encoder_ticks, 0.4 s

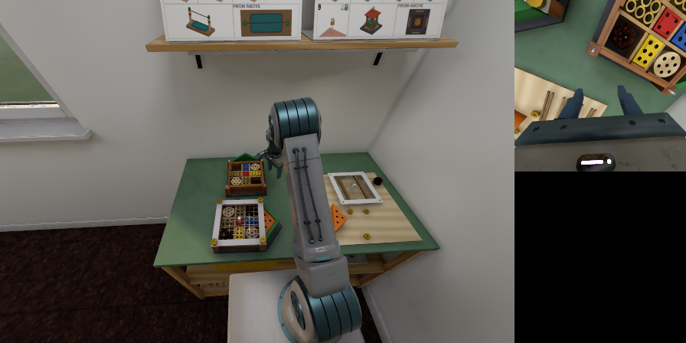R joints -10 42 -11 93 7 45 56, 619 14 125, 2 -4 -100, 86 52 -1, 59. Torso joints 559. Base. Camera 4 145 772, 69 -5 -72, -7 -100 0
1936,2528,1926,3107,2126,2556,2684,59,559,0,0,2048

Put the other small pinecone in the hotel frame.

2046,2511,1907,3119,2105,2533,2569,59,559,0,0,2048
